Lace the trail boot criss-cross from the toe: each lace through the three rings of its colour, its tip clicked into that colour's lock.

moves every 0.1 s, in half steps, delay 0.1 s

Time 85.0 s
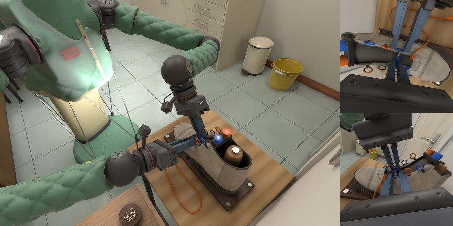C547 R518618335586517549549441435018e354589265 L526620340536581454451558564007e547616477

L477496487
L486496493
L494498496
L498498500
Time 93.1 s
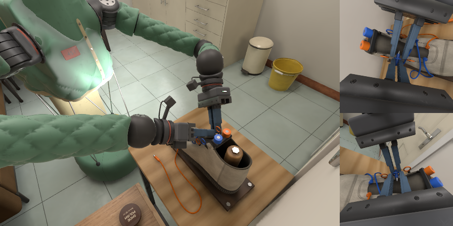C547 R532612338591535521541427445018e385528278 L537614339507562422459573555007e544630497

R498496502
hold
hold
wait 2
L500498502500500500511
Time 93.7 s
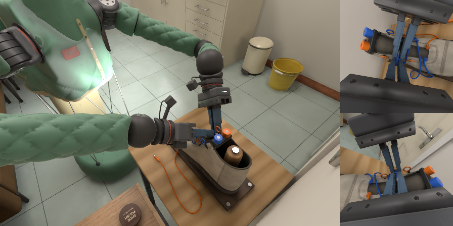C547 R532612338591536521541427445007e385527278 L537614339506562422459573555007e544629497

hold
hold
L498496502
R496496500 L496492506502498500500
R486496493 L493482518508492498500
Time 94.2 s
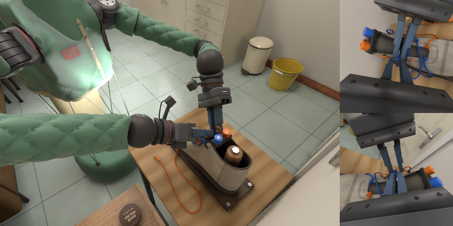C547 R532612338591536521541427445007e385527278 L537614339506563422459573555018e544629497

R477494489498500498500 L489476525514488493500
R476490493494500496500 L485478517518488493500
R480490497492500492500 L484484507518488495500
R482490499490500493500e492522490 L484490503518488495500
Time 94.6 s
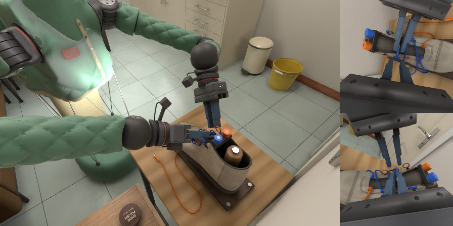C547 R529612336591535521541426446007e381527277 L535611343514568428458569558018e546624495

R484492501490500493500e491526488 L484492501516488495500
R484488503490500493500e489524489 L482492493516486493500
R486488505488500491500e493528488 L477496489516486493500
R486488505488500491500e496526490 L475498487518488495500
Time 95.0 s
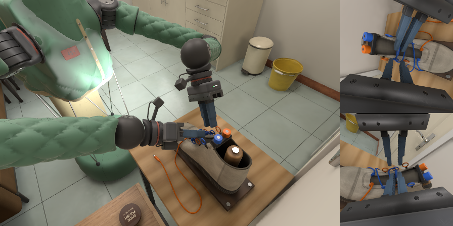C547 R525610336593531518536420452007e377530275 L532609342522576438454564562018e548618487

R490488504488500491500e498528490 L477498489518488495500
R492492504492500492500e500530490 L484498491518488495500
R496496504494500494500e502530490 L492498494516488495500
L496496498510492496500
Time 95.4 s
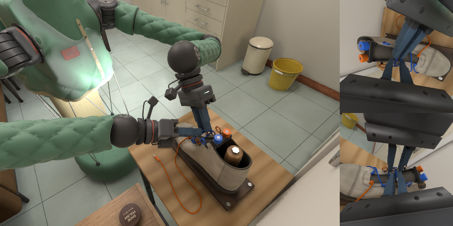C547 R523609336595527516531414459007e374533274 L528610339530582451451558565018e548613476

hold
hold
L500498504500500500481
hold
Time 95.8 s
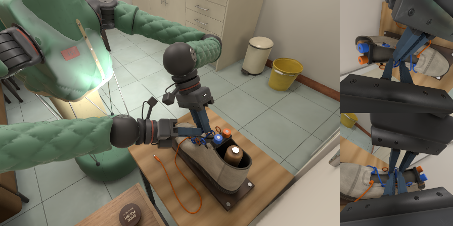C547 R523609336595526516530413460007e374534273 L527610339533583455450556566018e548611473

R498496502
hold
R500496502500500500511
hold
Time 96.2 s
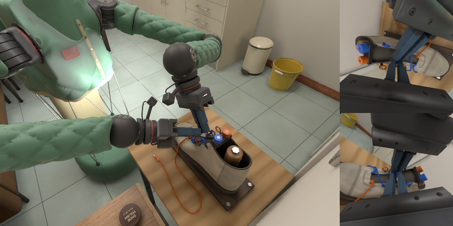C547 R523609336595526516530414460007e373534273 L527610338533583455450556566007e548611473

hold
R498496504
R496496502
R490494498e494520492
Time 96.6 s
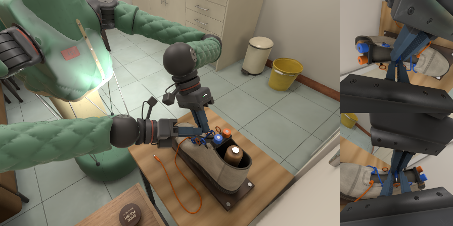C547 R523609336595526516530414460018e373534273 L527610338533583456450556566007e548611473

R484492493e479532487
R475484485504498500500e457544480 L498494502
R473476479508492498500 L500492500498500500500
R483470475516484497500 L502484498494500496500
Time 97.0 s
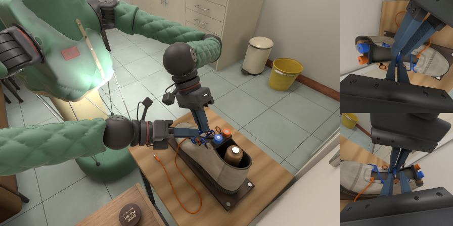C547 R519607334595526517531414459018e368538271 L527609338533583455450556566007e548611473

R497472476520480497500 L506480494490500493500
R507482480518480497500 L509478490488502491500
R511492485516484497500 L511482487485502489500
R511498489514486497500 L511484487483500487500
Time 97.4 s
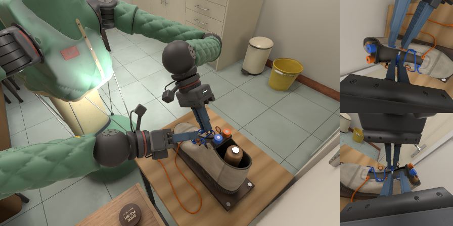C547 R519603329592521532535419453018e356553267 L529606336537578450453563562007e548610474

R512500493514486497500 L509488490483500487500
R510502494512486495500 L509492490483500489500
R510504496512488497500 L509498490486500491500
R508504498508492498500 L508502492492500494500
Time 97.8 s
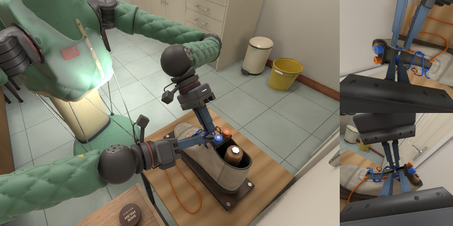C547 R521604327589516543538423449018e354573265 L531605333543568442459573555007e548612475

R506500500506496498500 L504500496496500496500
R502498504502498498500 L500498500
R500496504
hold
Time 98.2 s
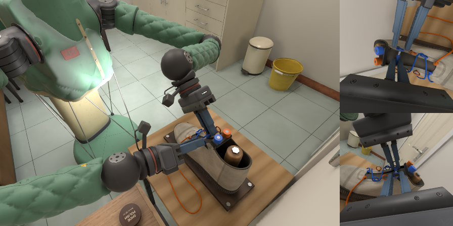C547 R522605326588514546539425447018e354583265 L532606332545566440461575553007e548613476

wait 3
R500496504 L500496504
hold
hold
R500496504
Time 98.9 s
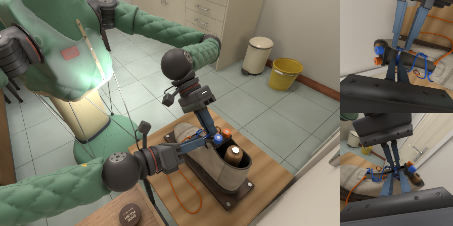C547 R523605326588514546539425447018e354583265 L532605332545566440461575553007e548613476

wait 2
L500498500
R502496504 L498500496498498502500
L492502492
L485500489
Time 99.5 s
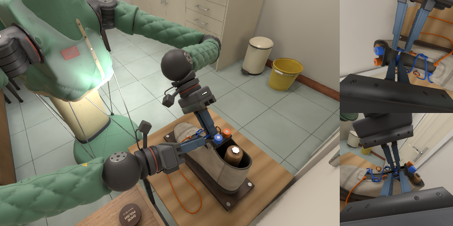C547 R523605327588514546539425447018e354583265 L532606331545566440460575552007e548613476

L481498489
L479496489
L484496491
L490496495
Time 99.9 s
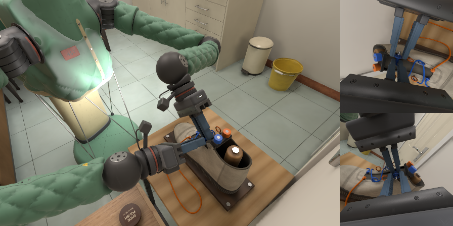C547 R523605326588514546539425447018e355583265 L528606329545566440460575552007e547614472

hold
hold
R500498502500500502481
hold
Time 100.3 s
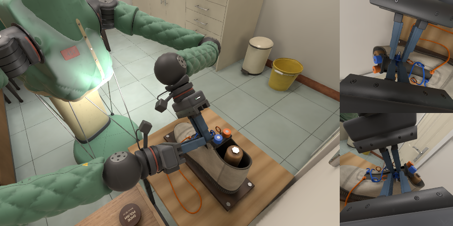C547 R523605327588514546539425447018e355583265 L527606328545566440460575552007e546613471

R500496504500500500500
hold
hold
L498498502
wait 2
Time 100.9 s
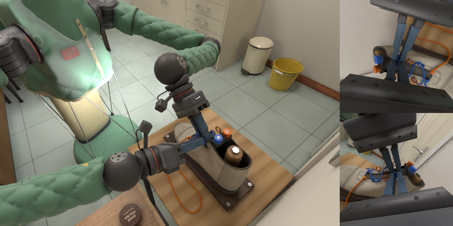C547 R523605326588514546540425447007e355582265 L527606328545566440460575552007e546613471

L498498502500500502511
hold
hold
hold
R496496502 L498494504
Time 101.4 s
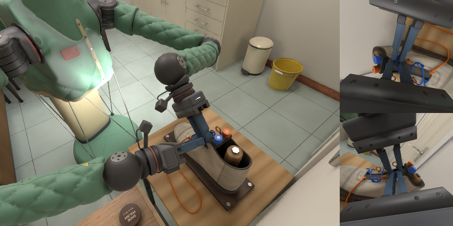C547 R523605327588514546540425447007e355582265 L527606328545566440459575552018e546614470

R492496496 L496488510
R484494491 L489478515
R469486482 L477460515498502502500e500498494
R457476472 L464444510496508504500
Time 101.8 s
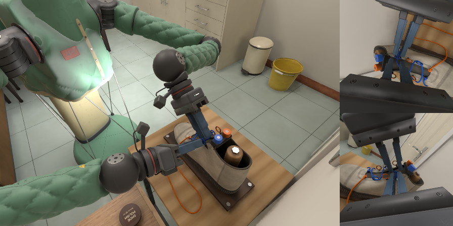C547 R521605325588514546540425447007e353583265 L526604330544566440459575552018e547613471

R444460463 L452432496492514508500
R438448457 L445426483489520513500
R436438455e432478505 L442430471487524517500
R438432457 L442432465487526519500
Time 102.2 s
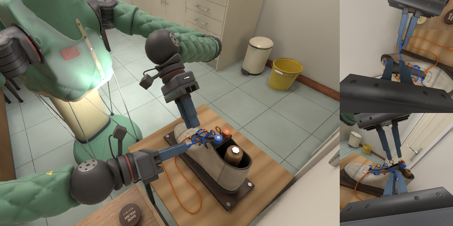C547 R509597316588514546539425447007e340581265 L516590327533565431460575552018e547610468

R440426459 L444432459487528519500
R442424459 L444432457485528517500
R440420459 L444434455485528517500
R442420461 L442436453485526519500
